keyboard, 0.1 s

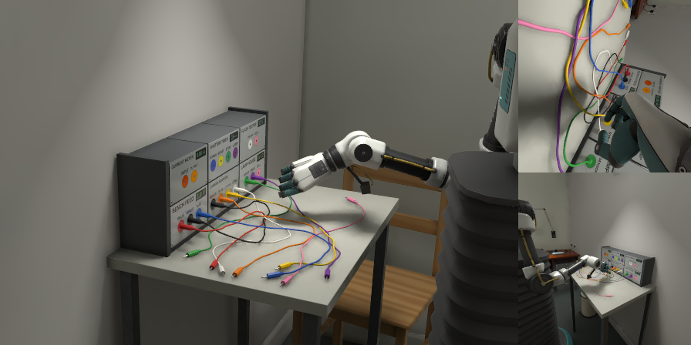R 79 554 1603, -63 53 56, -60 12 -79, 7, tips 17 31 106, 18 63 108, 7 43 74, -10 40 67, -21 39 60. Base. Camera 621, 1 30 95, 100 -2 0

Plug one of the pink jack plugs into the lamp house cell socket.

> d2 f1
